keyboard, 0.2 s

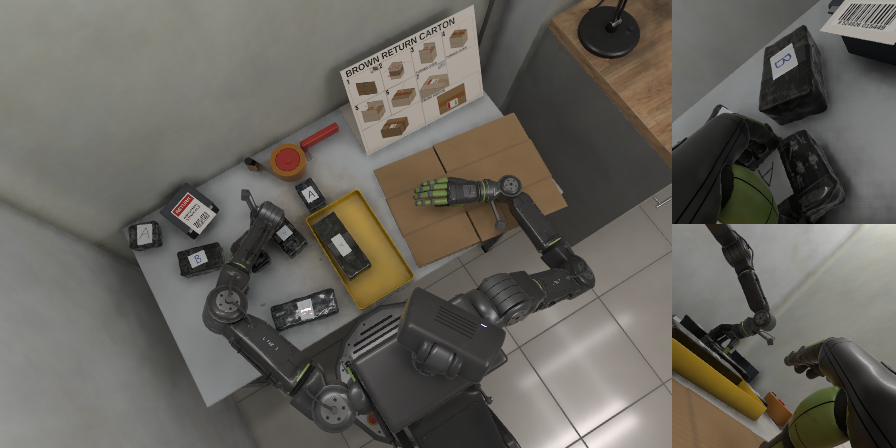R 177 1411 478, -83 55 3, -55 -82 -17, 96, tips 15 -13 121, 21 106 124, 4 106 125, -13 107 122, -28 104 102. L -346 1463 351, 0 100 0, 81 0 58, 59, tips 16 -3 125, 21 -78 125, 4 -78 125, -12 -78 122, -27 -84 109. Base. Camera 1482, -6 96 28, 100 6 0

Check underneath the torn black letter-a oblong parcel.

L> x2 thumb 1 33 3 index 1 -22 5 middle -1 -13 4 ring 0 -7 1
